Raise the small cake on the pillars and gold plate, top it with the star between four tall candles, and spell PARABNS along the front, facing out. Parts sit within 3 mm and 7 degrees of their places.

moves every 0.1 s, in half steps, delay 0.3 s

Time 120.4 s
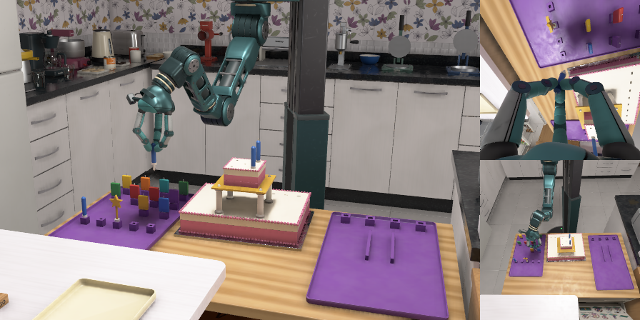C517 R448609618493598482587514547005t500487650i508504649m491505650e486599683

R605476489500470497500
R603478489500474497500
R597482488500478497500t500529480m533480469
R581492490500486497500
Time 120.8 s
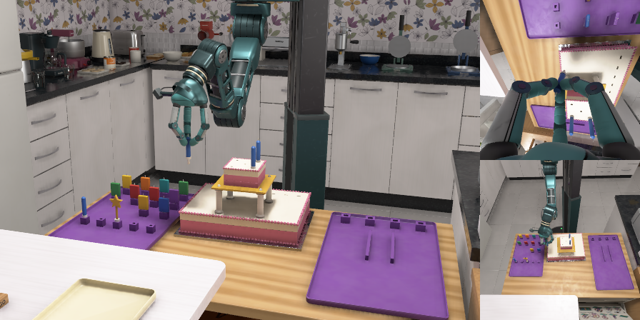C517 R475603616499598483572513568005t500487650i508504649m491505650e498599679

R561502494500494500500
R532512496500498500500m533479469
R510516500
R500512500m533479469
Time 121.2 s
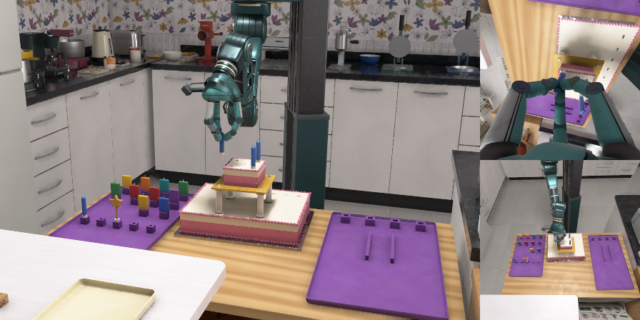C517 R494601614502599483562512578005t500487650i508504649m491505650e507598678

R500506500i469481471m533479469
R500502500i469481471m533479469
Ri469481471m533479469
Ri469481471m533479468
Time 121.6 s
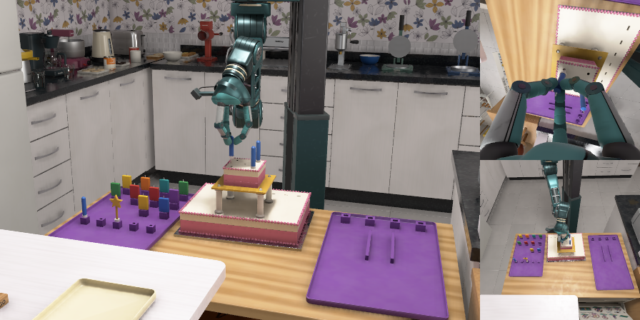C517 R497603613502599483561512578005t500487650i508504649m491505650e508599679

Ri469481471m533479468
Ri469481472m533479469
Ri469481472m533479469
Ri469481472m533479469
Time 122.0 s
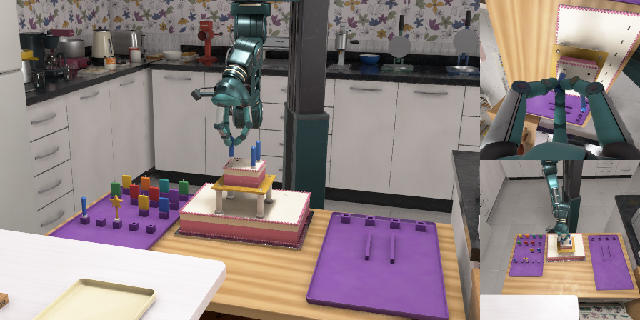C517 R497603613502599483561512578005t500487650i508504649m491505650e508600679

Ri469481471m533479469
Ri469481471m533479469
R500502503494500499500i469481472m533479469
R501504504490500500500i469481472m533479469
R501506504493500500500i469481472m533479469
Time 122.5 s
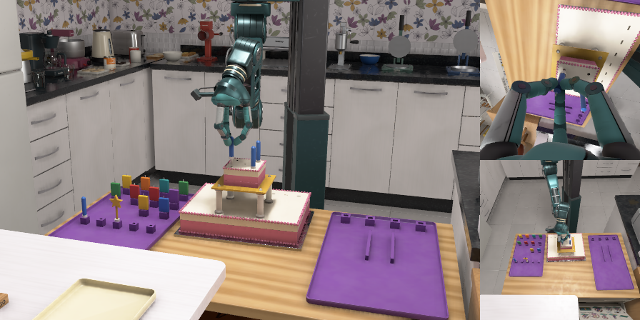C517 R497603613502599483561512578005t500487650i508504649m491505650e508600679

R501506502i469481472m533479469
R500510500i469481472m532479470
R500514500t500529481i469481472m532479470
R500510500i470481472m532479470
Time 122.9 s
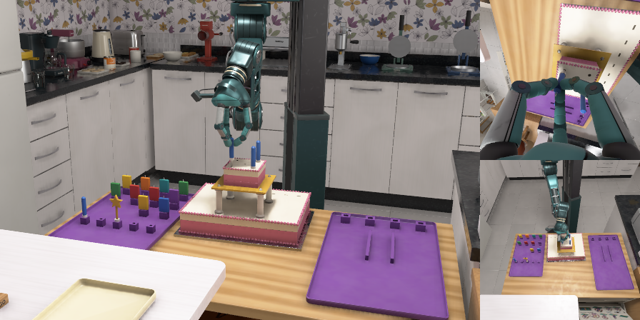C517 R497604614502598479561516577005t500487650i508504649m491505650e508602681

Ri470481473m532479470
Rt500528481i470481473m532479470
Ri470481473m531479471
R500504500t500527482i471482475m531479472
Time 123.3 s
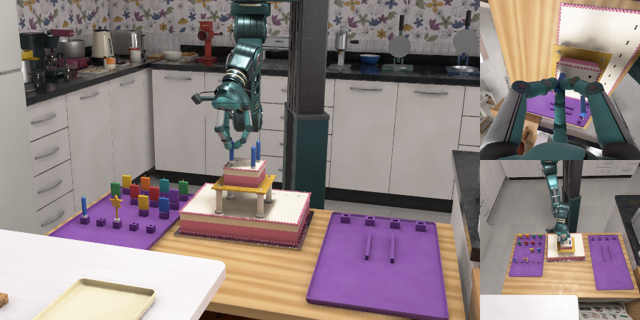C517 R497606614502598479561516577005t500487650i508504649m491505650e508603682

R500512500i471482475m531479472
R500518500i471482475m531479472
R500520500i471482475m530479472
R500518500i472482475m530479472
Ri472482475m530479472
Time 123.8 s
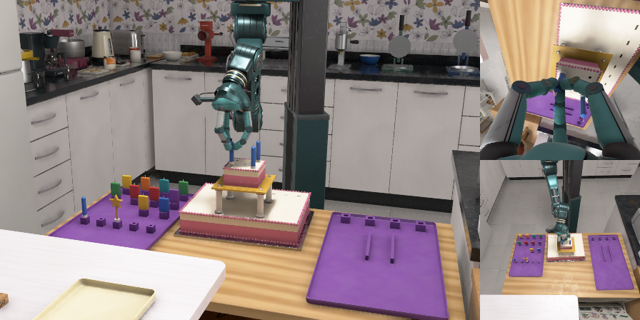C517 R497608614502598479561516577005t500487650i508504649m491505650e508604683

R500508500500500500500i472482475m530479472
Ri472482475m530479472
Ri472482475m530479472
Rt500521488i478486483m524483481
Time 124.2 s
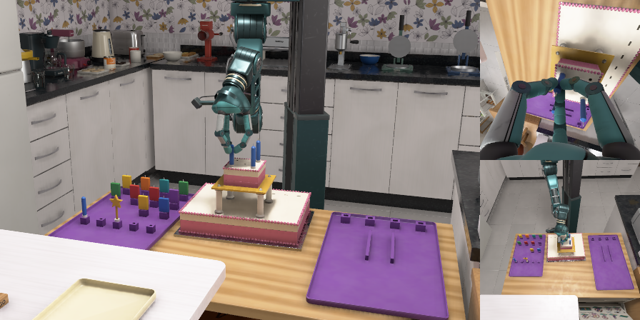C517 R497609614502598478561516577005t500487650i508504649m491505650e508605684

Rt500507496i492495495m509494495
Rt500499500i500500501m500500501
Rt500499500i501500500m499500500
Rt500499500i501501500m499501500
Rt500499499i502501499m499501499
Rt500495500i507504501m495503500
Rt500491501i511506502m492505501
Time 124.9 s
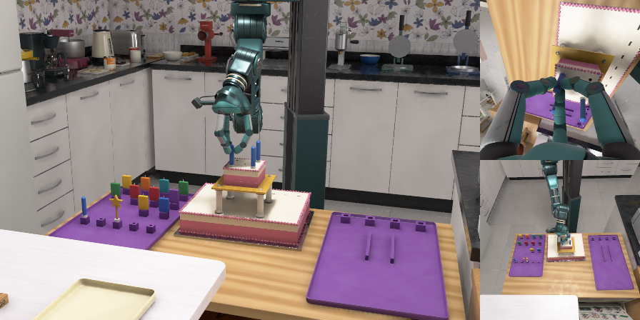C517 R497609614502598478561516577009t500485651i509505650m489506651e508605684

Rt500493501i509505502
Rt500497501m495503501
R500496500i502501501m498501501
R500482500
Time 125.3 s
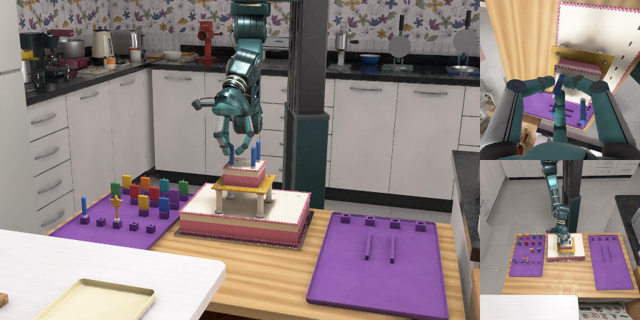C517 R497610614502598479561516577020t500479651i515509651m485509651e508605684

R500468500
R500460500
R497460500
R481466502
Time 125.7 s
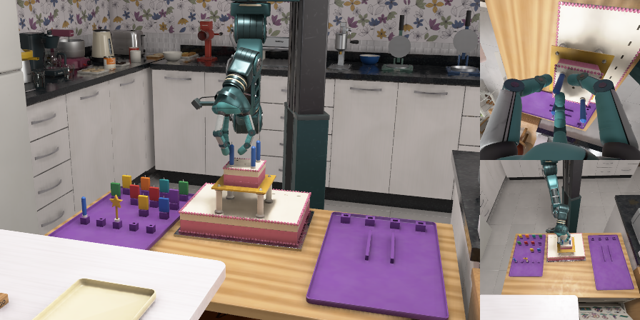C517 R497607614502598478561516577030t500476652i520512652m480512652e508604682

R461474505500502500500
R436496509500504500500
R415518510501508502500
R406534512502510503500
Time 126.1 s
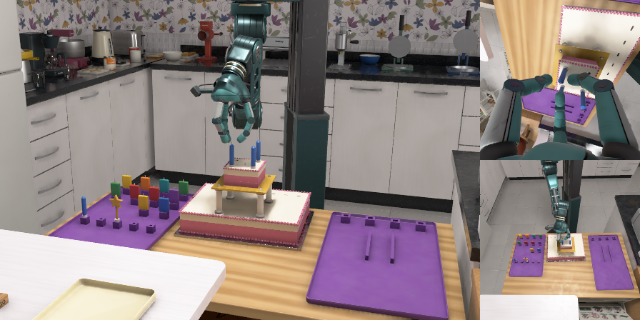C517 R495600614502598478561516577030t500476652i520512652m480512652e507600679

R406538512502512503500
R407542514501514504500
R407542514501514504500
R406542512501512504500
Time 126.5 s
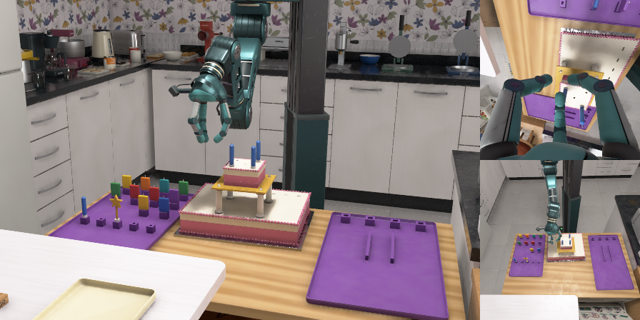C517 R476604616500598480566516574030t500476652i520512652m480512652e496602682

R406542512501512504500
R406540512499514506500
R409540512499514506500
R409540512501514504500
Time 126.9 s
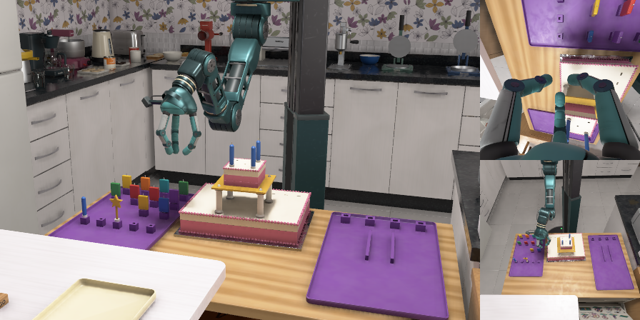C517 R456613619495598481572517567030t500476652i520512652m480512652e488604688

R409540512501514504500
R406540512499514506500
R406540512499512506500
R406540512499512506500
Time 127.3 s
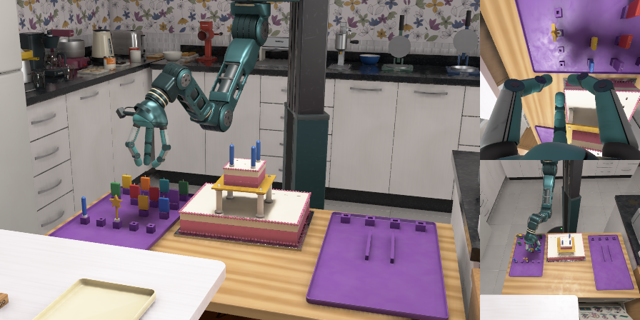C517 R438621621491598482578518560030t500476652i520512652m480512652e482605690

R407540511499514506500
R410540511499512506500
R415538510498510504500
R431536508498506504500
